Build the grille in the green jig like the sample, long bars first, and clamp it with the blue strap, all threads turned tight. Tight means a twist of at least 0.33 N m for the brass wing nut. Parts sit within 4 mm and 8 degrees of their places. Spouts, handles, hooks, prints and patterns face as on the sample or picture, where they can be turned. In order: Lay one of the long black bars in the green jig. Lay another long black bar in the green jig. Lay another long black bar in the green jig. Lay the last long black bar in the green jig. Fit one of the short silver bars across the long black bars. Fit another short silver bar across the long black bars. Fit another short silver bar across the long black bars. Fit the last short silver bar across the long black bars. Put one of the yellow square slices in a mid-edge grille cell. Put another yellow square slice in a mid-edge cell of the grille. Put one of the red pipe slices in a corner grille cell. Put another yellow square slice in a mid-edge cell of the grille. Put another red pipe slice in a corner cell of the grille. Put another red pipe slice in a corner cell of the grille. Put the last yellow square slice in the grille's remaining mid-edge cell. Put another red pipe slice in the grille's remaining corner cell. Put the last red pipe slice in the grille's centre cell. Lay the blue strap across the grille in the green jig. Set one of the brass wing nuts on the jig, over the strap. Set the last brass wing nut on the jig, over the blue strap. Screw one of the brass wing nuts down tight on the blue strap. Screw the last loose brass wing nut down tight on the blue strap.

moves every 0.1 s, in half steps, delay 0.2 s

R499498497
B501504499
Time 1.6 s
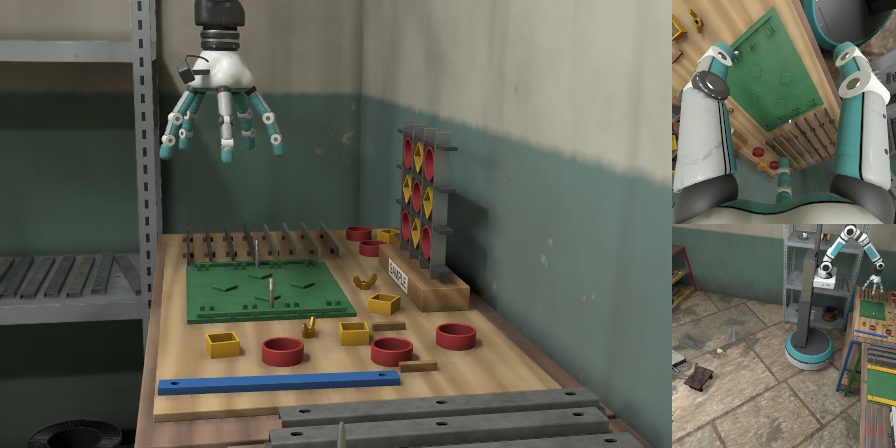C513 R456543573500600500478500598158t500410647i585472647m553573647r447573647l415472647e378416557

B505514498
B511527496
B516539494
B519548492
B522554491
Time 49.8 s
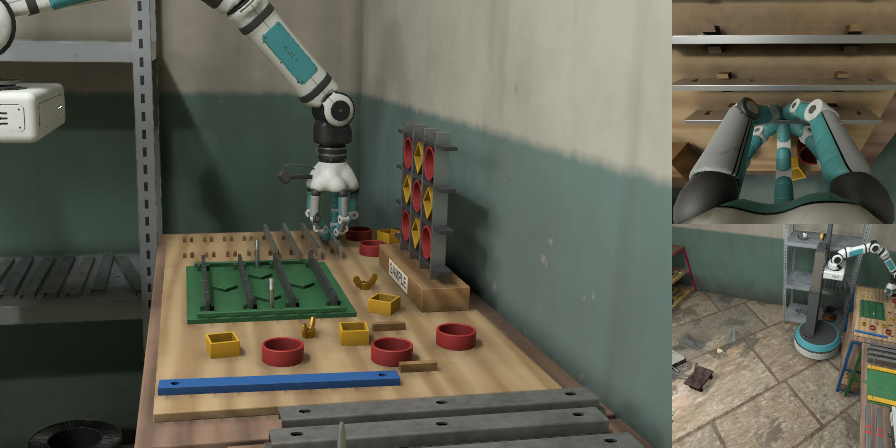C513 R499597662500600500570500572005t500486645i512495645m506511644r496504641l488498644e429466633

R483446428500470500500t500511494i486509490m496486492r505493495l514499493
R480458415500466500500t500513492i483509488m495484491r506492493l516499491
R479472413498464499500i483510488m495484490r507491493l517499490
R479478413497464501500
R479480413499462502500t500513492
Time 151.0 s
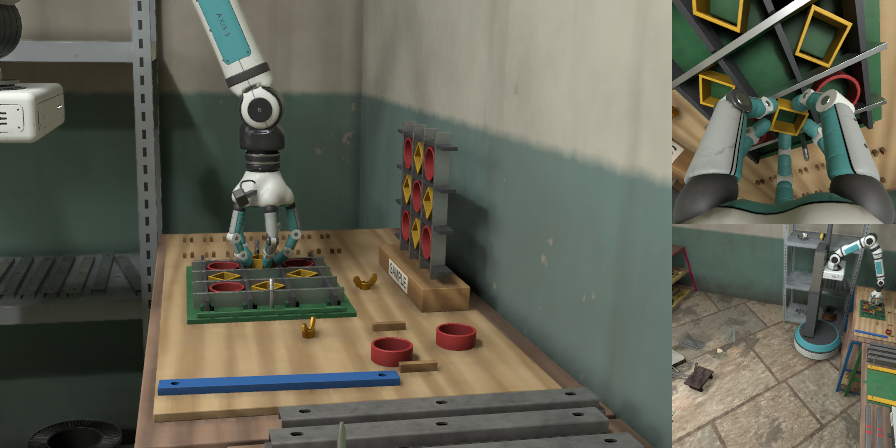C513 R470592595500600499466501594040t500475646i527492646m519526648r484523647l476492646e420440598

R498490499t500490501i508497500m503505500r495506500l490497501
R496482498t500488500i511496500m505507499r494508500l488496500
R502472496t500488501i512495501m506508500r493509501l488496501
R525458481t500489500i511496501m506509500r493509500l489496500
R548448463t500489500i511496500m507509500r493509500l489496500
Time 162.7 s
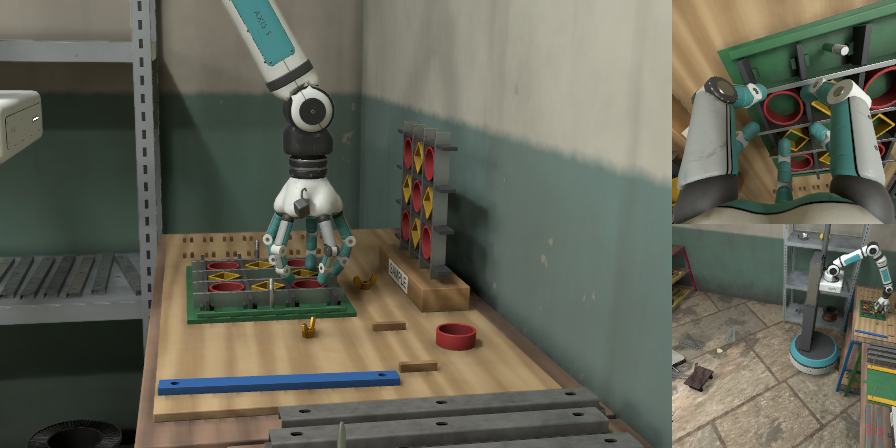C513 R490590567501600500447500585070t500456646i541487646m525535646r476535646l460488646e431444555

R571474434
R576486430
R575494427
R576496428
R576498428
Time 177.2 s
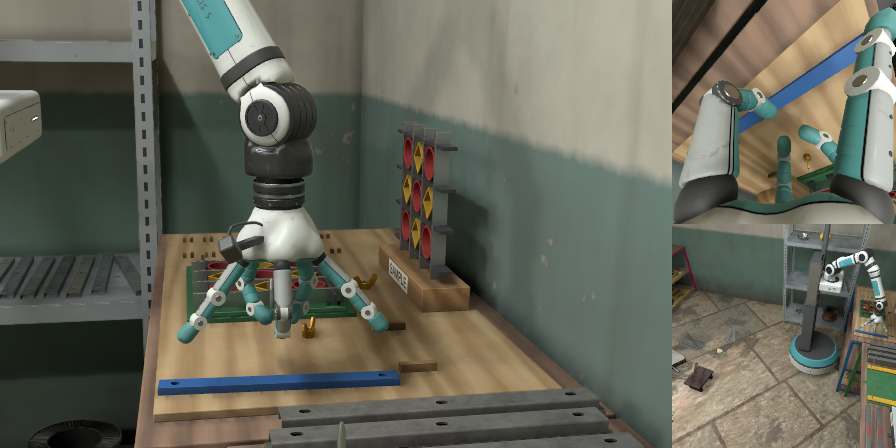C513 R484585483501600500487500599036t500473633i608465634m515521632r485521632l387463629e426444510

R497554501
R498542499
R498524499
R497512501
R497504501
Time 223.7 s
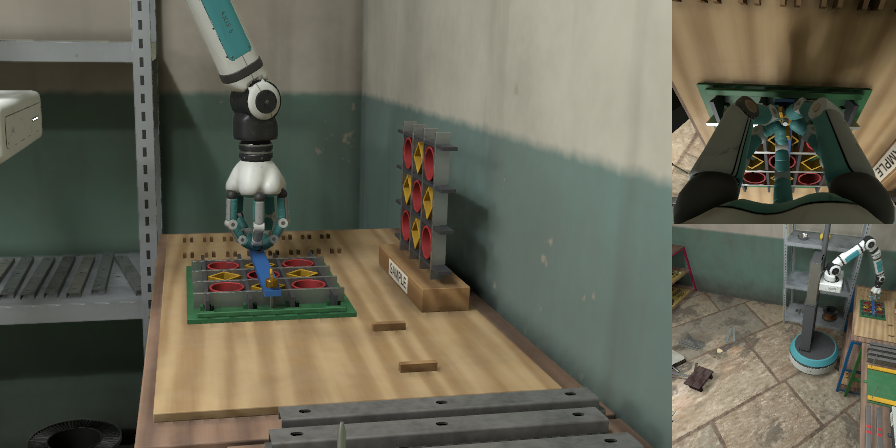C513 R466590609500600500574500433011t500486644i515496644m510511644r491508642l489496643e419441579

R504492502503522499500
R504492502503546499500
R503492504501572498500
R503492504501588498500
R504492502501576498500
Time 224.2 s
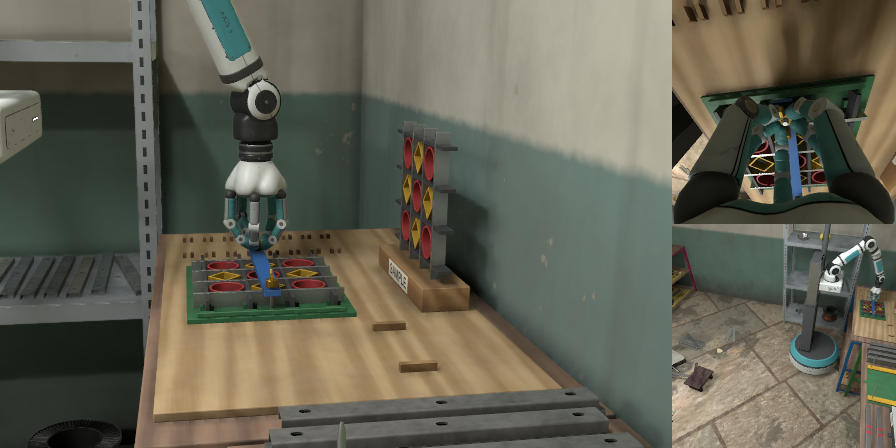C513 R466590609500600500557500418011t500486644i515496644m510511644r491508642l489496643e419441579

R505492503501552498500t500518487i469506476m479478477l524508480
R505492503503528499500t500518488m477479477r516481481l523508481
hold
hold
R508494502501514498500t501518488i469508476m476480477r514480481l523506482
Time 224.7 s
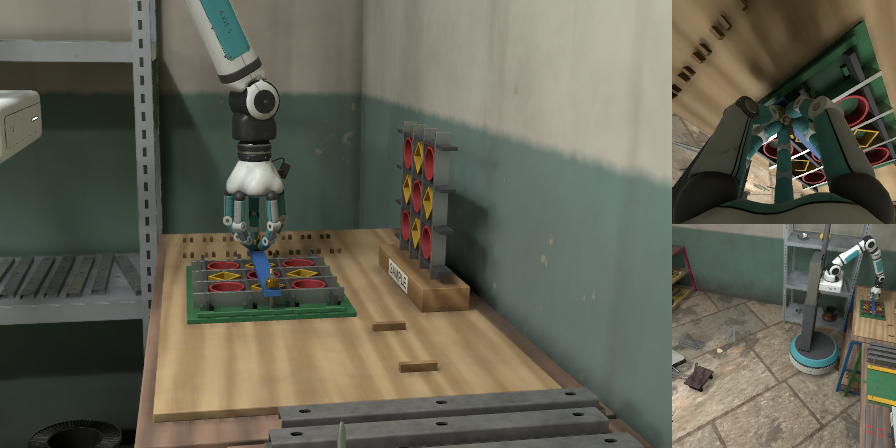C513 R465590610500600500512500401011t500486644i516494645m513510644r494509642l490497642e419441579

R508494502501528498500
R506492501501546498500
R506492501501558498500
R508494502503548499500t501518488i470510476m476480477r513480482l522506483
R511494501503530499500t501518488r509480484l520505484
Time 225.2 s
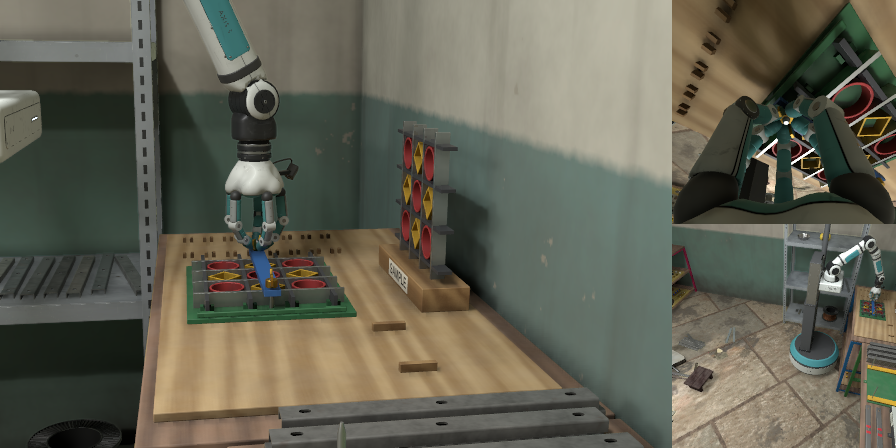C513 R465590610500600500494500400011t500486644i516494645m512510644r494508642l490497642e419441579

R512494499501518498500t501518488i469514475m475481477r508481485l518503486
Rt502518488r507482487l517503487
Rt502518488i469515475m473482477r505482488l518507485
Rt502517489i469516475r510482485
R513494500503502499500t501513492i475512483m480483483r508486489l514506489
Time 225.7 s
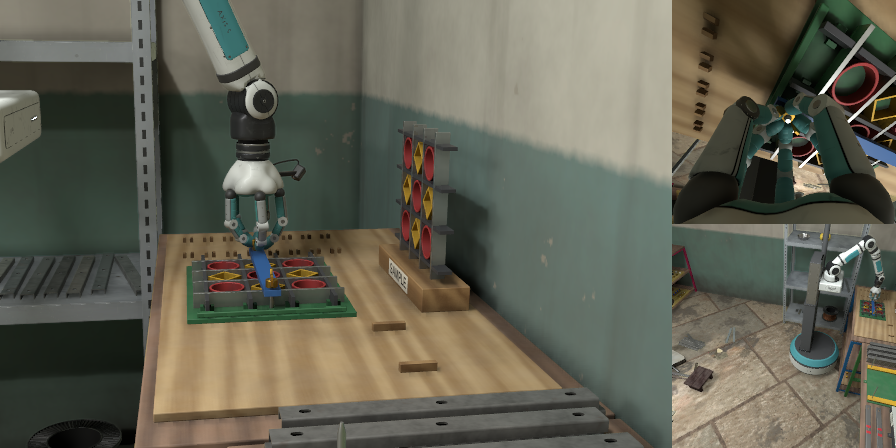C513 R464590610500600499471499404010t500486644i518491645m514510645r497507640l494497640e419441579

R512492499503488499500t500504498i491504496m492495496r503495497l505502497
R512492497503474499500t500499500i500499500m500499500r499500500l500499500
R512492499503480499500m501500500l499500500
Rt500499499i500499499r499501500
Ri500500499m501500499r499501500l499501499
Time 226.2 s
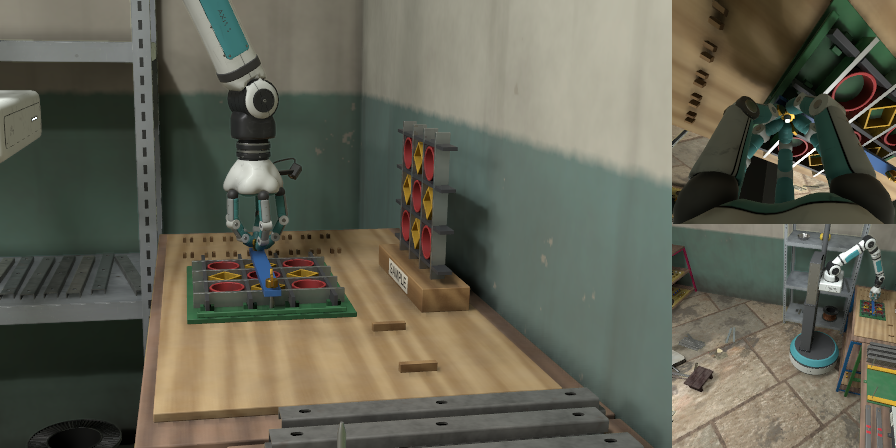C513 R465589610500600499483499401011t500485645i519491646m514511645r497507640l493496641e419441579

Rt500498499i502499499m502502499r498503500l498500499
Rt500492500i507498500m504507500r493510503l490498502
R511492501501498498500t500484501i512498500m505512501r487517505l484496504
R511492501501480498500t500478502i513498501m505514502r485519506l480495506
R510492502502458496500t500477502m504511501r489513504l483495504
R504496500501430498500t500484501i504500501m502507501
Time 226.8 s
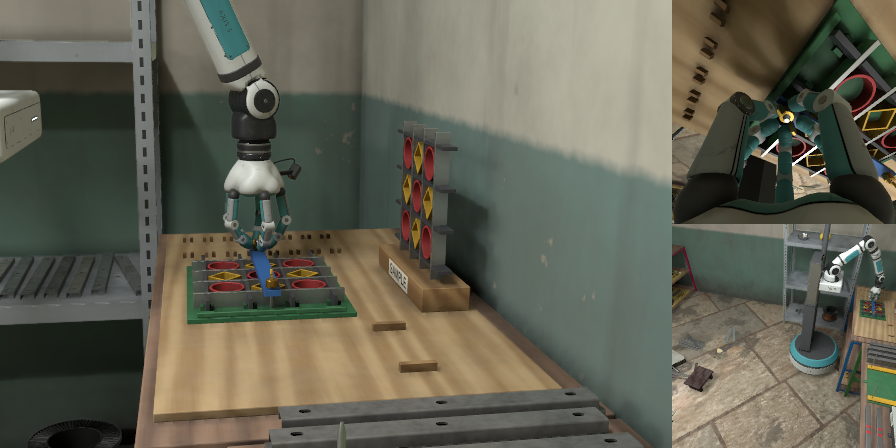C513 R465589609499600499487499401026t500479644i525489646m518517645r490516642l484494642e419441579

R499498497500406500500t500499501l493498501
R499498497500398500500t500505500
R498498499500396500500t500507500
R498498499500396500500t500504500
R499498497500396500500
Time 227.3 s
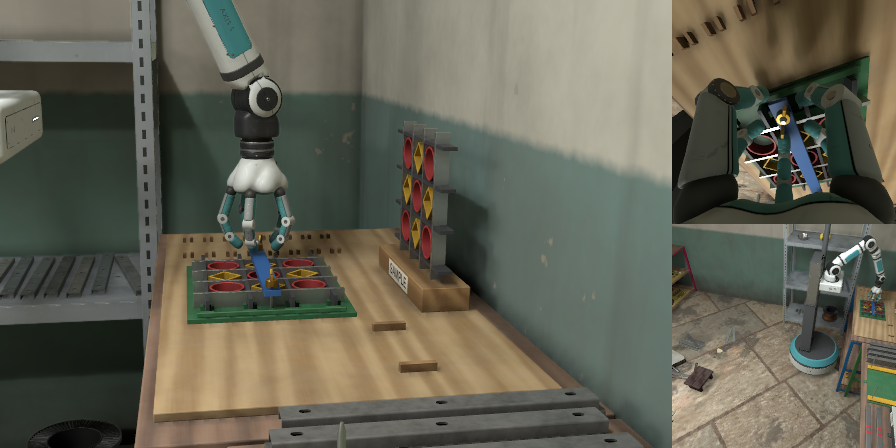C513 R467589610500600500552500415057t500460646i534489647m521528647r480529646l467489646e419441579

R499496497500396500500
R499496497500394500500r499500500
R498498499500394500500
R498498499500396500500
R499498497500396500500
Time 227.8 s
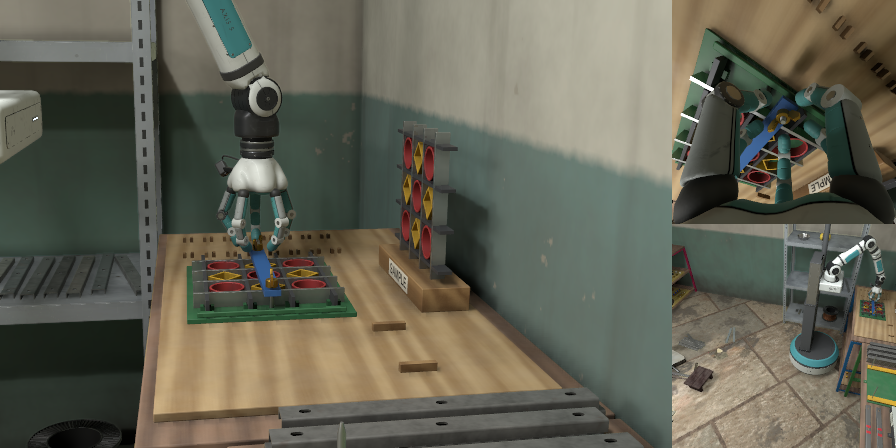C513 R466589610500600500600500496054t500464646i534489647m521528647r480529646l466489646e419441578

R499498497500396500500
R497498496500396500500
R496498498501396498500
R498498499501394498500
R499498497498398499500
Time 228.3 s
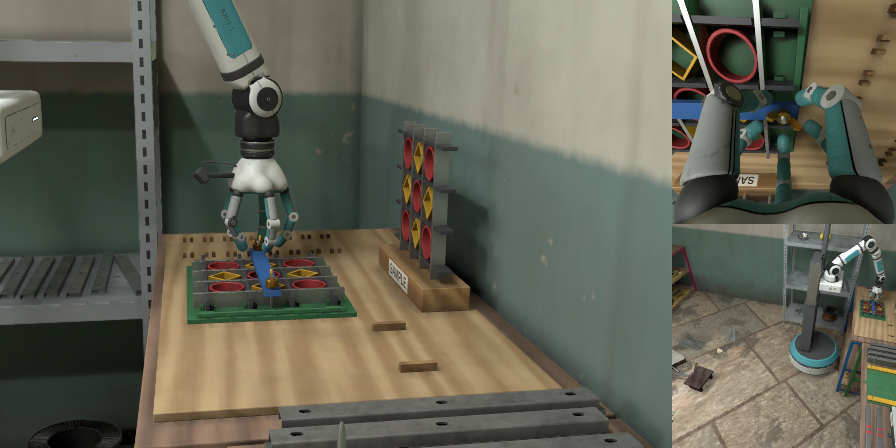C513 R466589610500600500567500574055t500464646i534489647m521528647r479529646l466489646e419441578

R499498497498420499500
R499496497500444500500
R499484497500468500500
R501470489500486500500
R504452464500484500500
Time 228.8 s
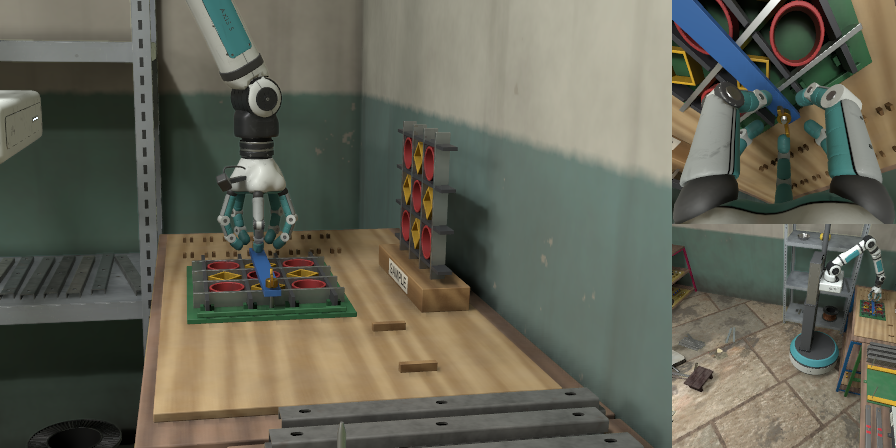C513 R466589610500600500488500599055t500464646i534489647m521528647r479529646l466489646e419441578

R509442435500474500500
R512444419500466500500
R512454415500464500500
R512464415500462500500
R513470416500462500500
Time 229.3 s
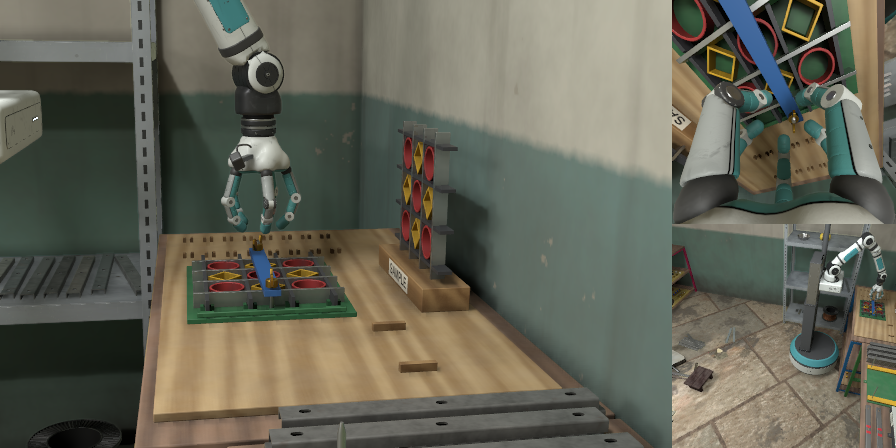C513 R468577599500600500462500593055t500464646i534489647m521528647r479529646l466489646e415432569

R513476416498462499500
R512482415498462499500
R513488416498462499500
R513496416500462500500
R513508416500462500500
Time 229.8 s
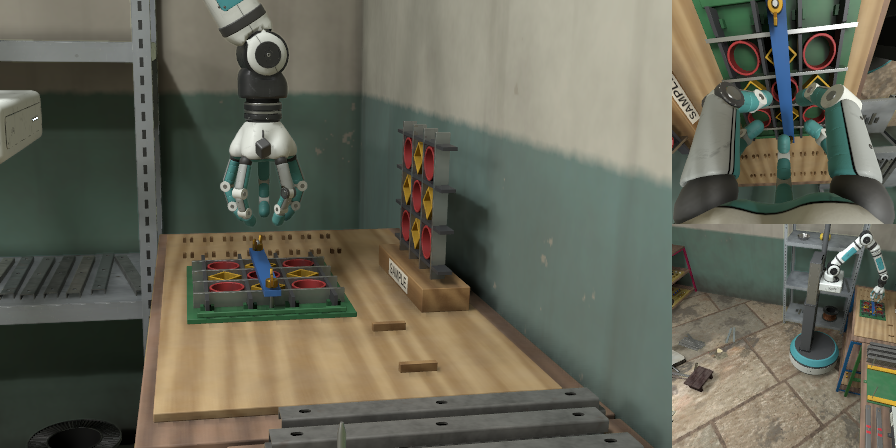C513 R472570576501600501432500574055t500464646i534489647m521528647r479529646l466489646e413426557

R513524417498462499500
R511548426498466499500
R509566435498472499500
R506568459500482500500
R502558481500490500500
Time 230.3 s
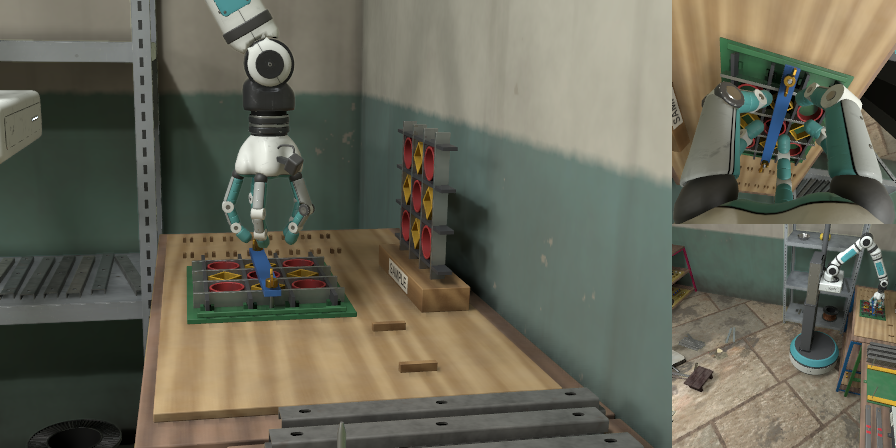C513 R476575554500600501411500546055t500464646i534489647m521528647r479529646l466489646e418428547

R499536493
R497516496
R498504499
hold
hold
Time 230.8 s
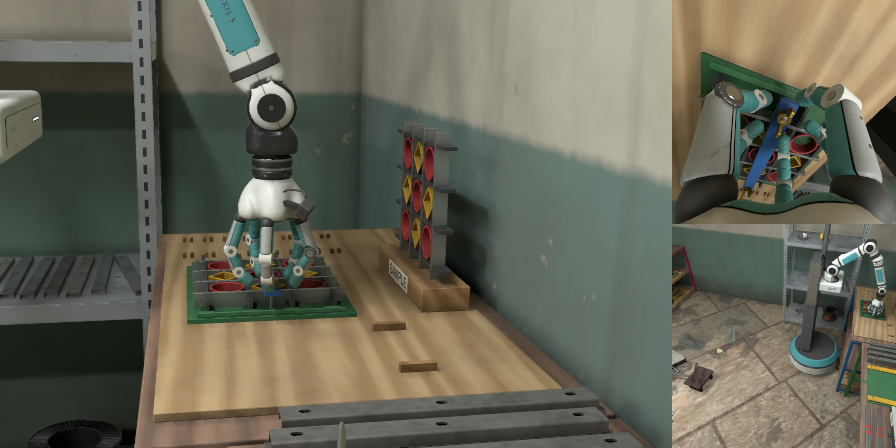C513 R477588549500600501407500538055t500464646i534489647m521528647r479529646l466489646e426436545

hold
R498498499501504498500t500503500i496501500m498497500r502498500l503501500
R496498500501508498500t500506500i493502500m495494500r504495500l506502500
Rt500509500i490503500m494492500r506492500l509503500
R498500499498502499500t500511500i489504500m493491500r507491500l511504500
R498500499t500511500i488504500m493490500r507491500l511504500
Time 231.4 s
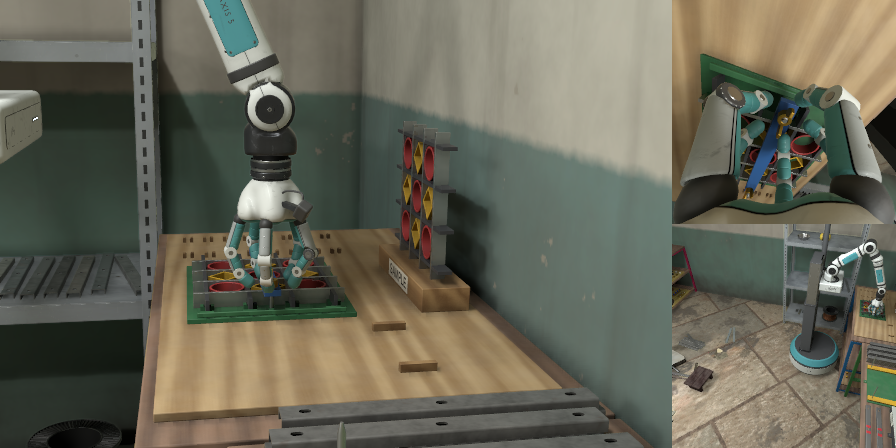C513 R477588549501600501409500541050t500467646i531490647m520526647r480527646l468489646e426436545

Rt500510500i499500499m496495499r506492500l510503500
Rt500504500m496495499r503496500l505502500
R498498499500504500500t500500499i494502498m498498499r501499499l501500499
R498498499500522500500t500505496i483506493m493490494r506491494l509503494
R500498500500546500500t500515491i471510484m486481485r513481485l521507485
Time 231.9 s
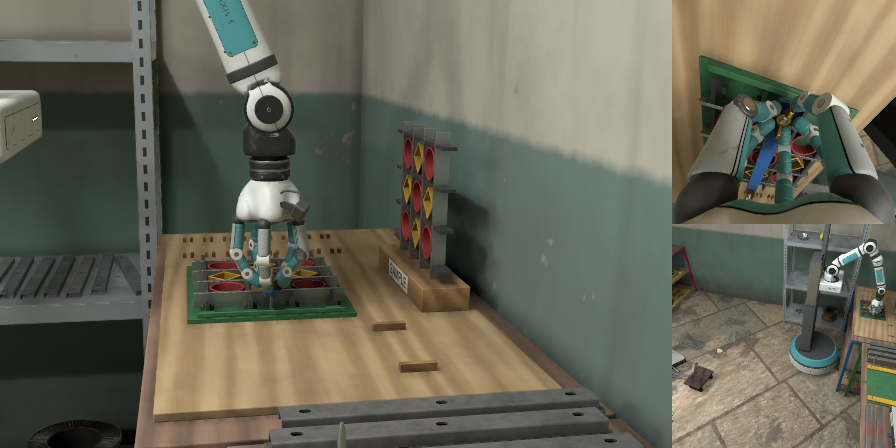C513 R477588549501600500409501542023t500481646i525492647m512516646r489517647l482494647e426436545

R500498500502574501500t500524485i461512471m480473474r520471474l532510475
R500496500503596499500t500526481i456516460m478470467r518469469l537511467
R502496501501608498500i457520460m478472468r515469471l537508467
R499496502501610498500t500523482i460524461r511470473l535505469
R498496499503608499500t500523483i470514474m475477471r507471477l534504472
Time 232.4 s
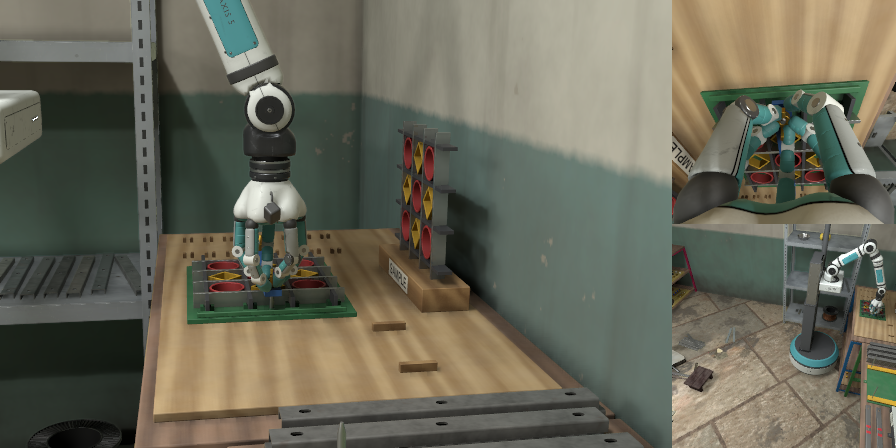C513 R477588549501600500441501581011t500486643i518487647m510509643r498513642l486498643e427437545

R498498499503608499500t500522483i471514475r506471478l533504472
R498498499502610501500t500520485i474513479m476480475r504473481l531503476
R498498499502610501500t500515490i481511486m479485482r499478488l525502483
R499498497502608501500i483511487m480487483r498479489l523501484
R499502497502608501500t500514491i484509488m481488485r507482487l521503486
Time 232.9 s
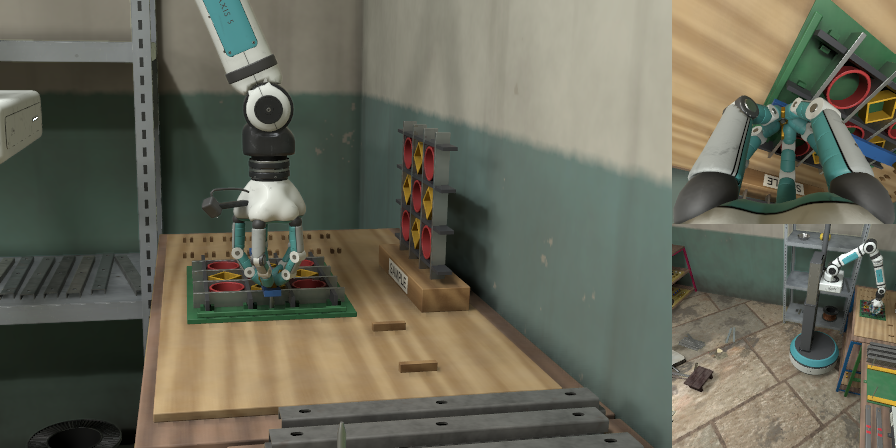C513 R477588549501600500538500593010t500486643i512494644m510507643r499513642l487497643e426436545

R497502496502608501500t500510494i482506487m488488489r506485489l517507488
R497502496502608501500i481506486m488487488r506484488
R497504496503610499500t500508495i484505489m490490491r504487491l514505490
R496504498503610499500t500507496i487505491m491492493r502489493l512504493
R496502498502608501500
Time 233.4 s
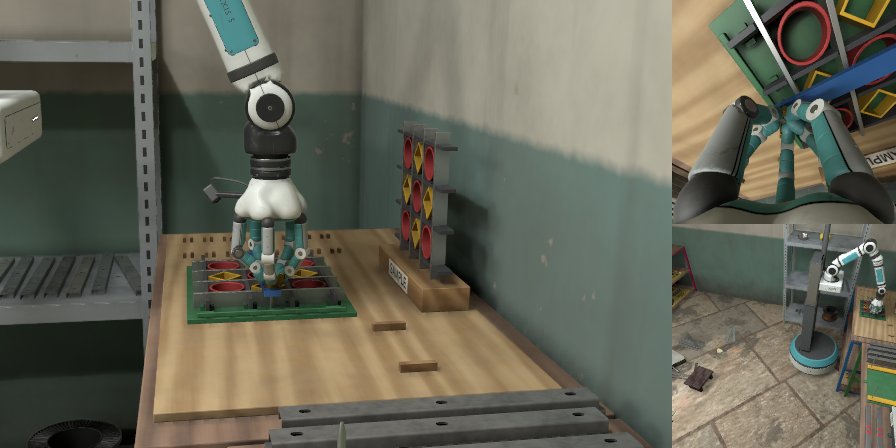C513 R477588549501600500598499518008t500486643i512496644m508507642r498512642l488496643e426436545

R496502498502608501500t500506497i488505492m492493494r501489494l511503494
R495504497502608501500t500502499i493503496m495497497r498494498l506501497
R495504497503610499500t500498501i499501499m499502501r494498501l500499501
R494504499502610501500
R494504499502608501500
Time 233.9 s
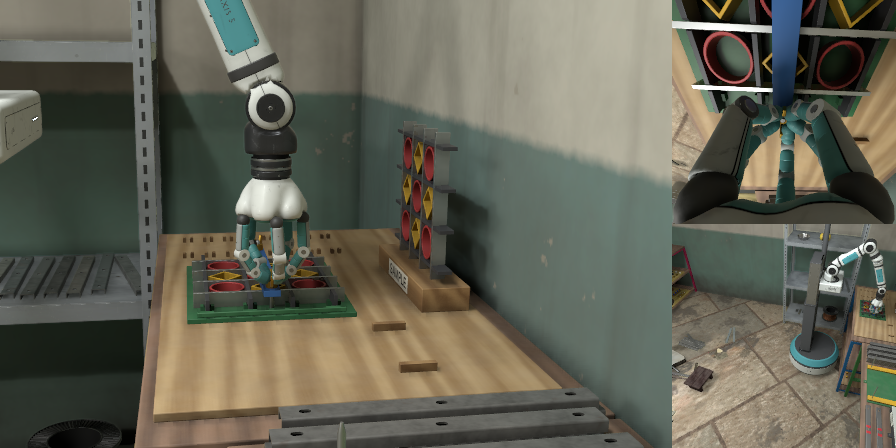C513 R477588549501600500575499434009t500486643i512496644m508507642r498512642l488496643e426436545

R494504499500608500500i498500499
R494504499500610500500l500498501
R496504500502610501500t500501500
R496504500503608499500
R495504502501608498500
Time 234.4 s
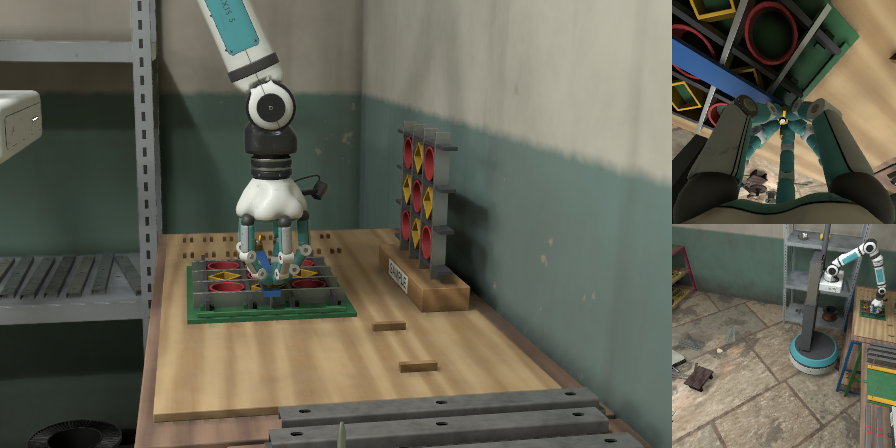C513 R477588549501600500474500403012t500484644i513496644m509509643r497514643l487496643e426436545

R495504502500604500500t500501499l500497500
R496504503500580500500
R496504503500550500500
R496504503500524500500r494497501
Ri498501499
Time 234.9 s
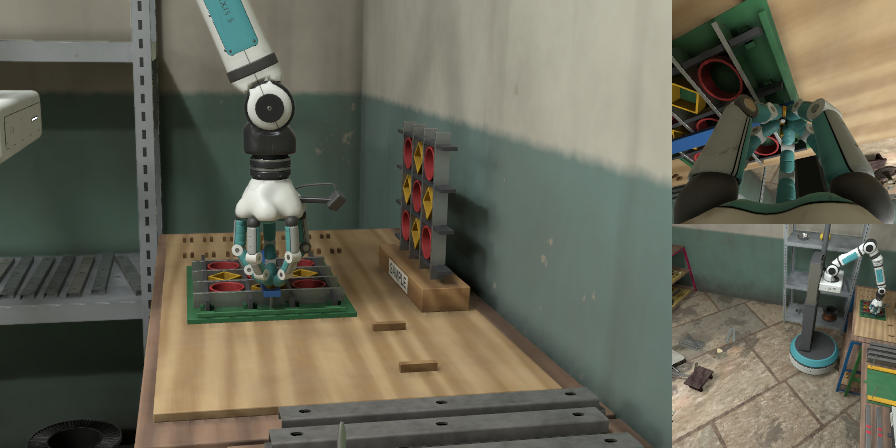C513 R477588548501600500408501462012t500484644i513496644m509509643r497514643l487496643e426436545

R496504503500502500500
hold
hold
R496502503i499500500r497499501
R496500503t500501500m499500500r498499500l500499500
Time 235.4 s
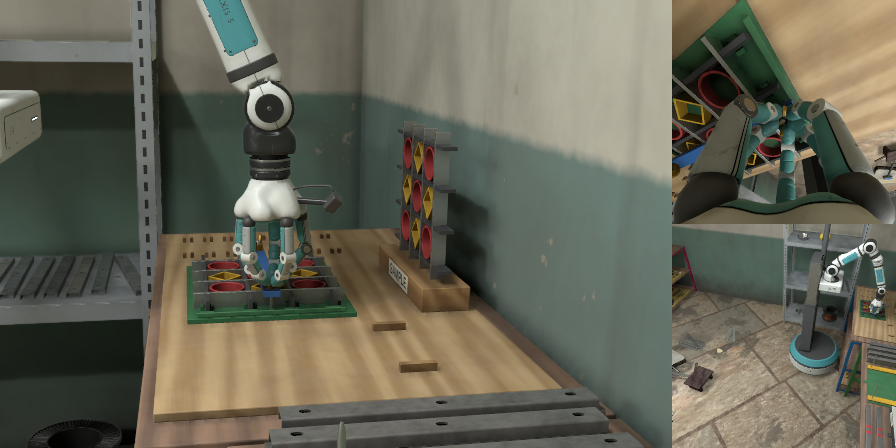C513 R477588549501600500404501473012t500484644i513496644m509509643r497513643l487495643e426436545

Rt500499500i501500500m500501500r499500500l499500500
Rm500501500r499500500
Rt500498500m500501500r498501500l498500500
Ri501499500m500501500
Rt500497500i503498500m501503500r496502500l496499500
R497500501500496500500t500492501i510496500m505509501r491507502l492497502
R498500499500476500500t500487502i516494501m507513502r485513503l487496503
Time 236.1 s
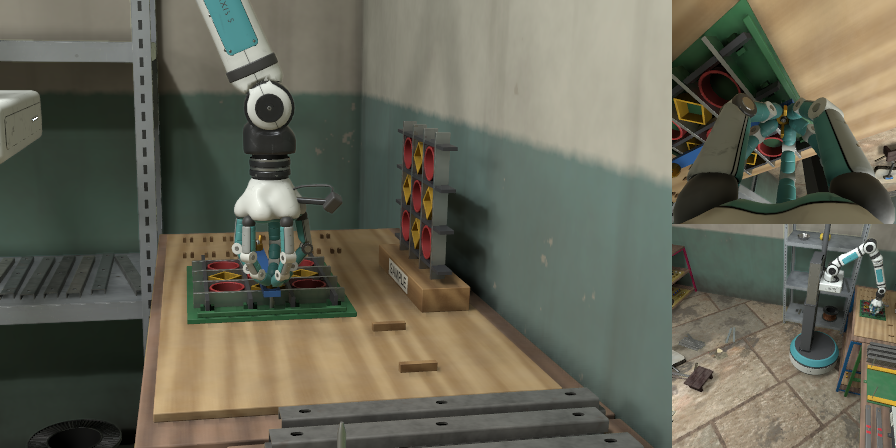C513 R477588549501600500404501473015t500483644i515496645m510510643r497515643l485494643e426436545

R498500499500454500500t500485502i516494502m509515503r481517504l484495503
R498498499500426500500m507512502r481516502
R498498499500406500500i506498501r491506501l492498501
R498498499500396500500m502504501r499499501
R499500497500394500500t500499500r503495500
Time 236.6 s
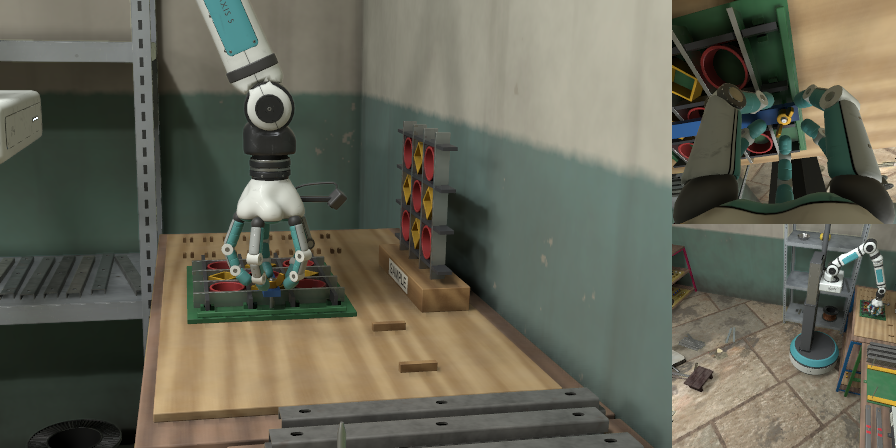C513 R477588549501600500418501443051t500467646i531490646m519524646r480531646l470490646e426436545

R499498497500394500500r503496500
R498498499498394499500m500501500
R498498499498394499500
R496500498500394500500
R499500497499394502500
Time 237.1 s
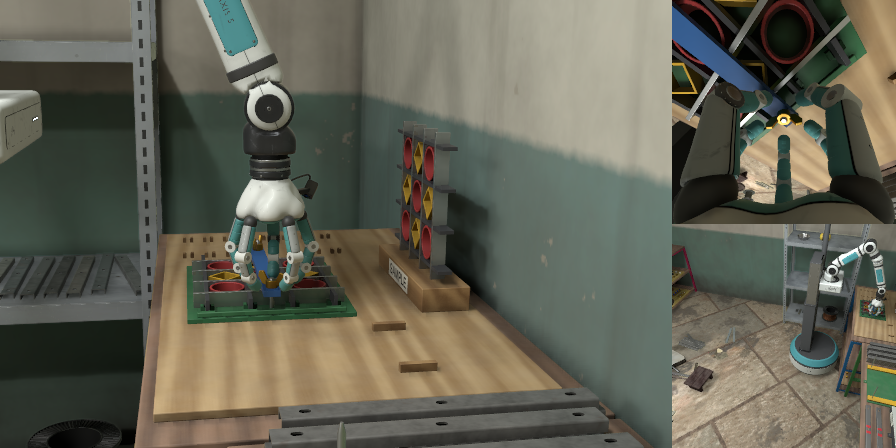C513 R477588549501600500511500401055t500465646i534489646m521528647r479529646l467489646e426436545

R499498497498394499500
R498498499498394499500
R498498499500394500500
R498498499499394502500
R498498499500396500500
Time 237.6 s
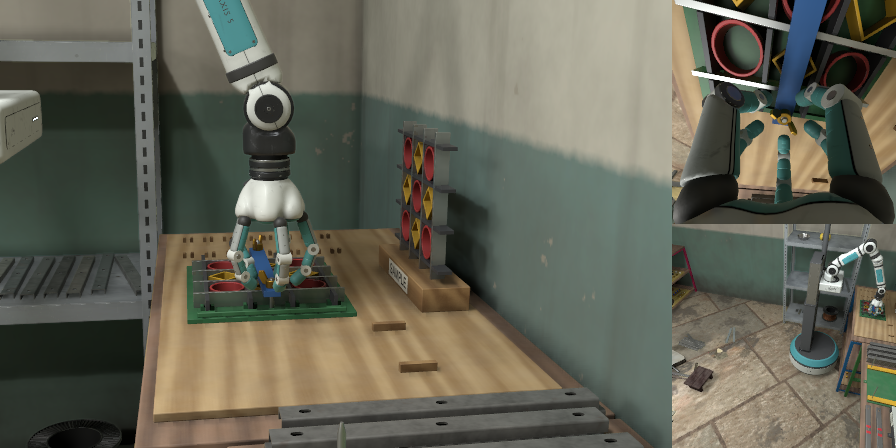C513 R477588549501600500589499455055t500465646i534489646m521529647r479529646l466489646e426436545

R498498499500394500500
R499498497498394499500
R499498497498394499500
R498500499498394499500
R498500499500394500500
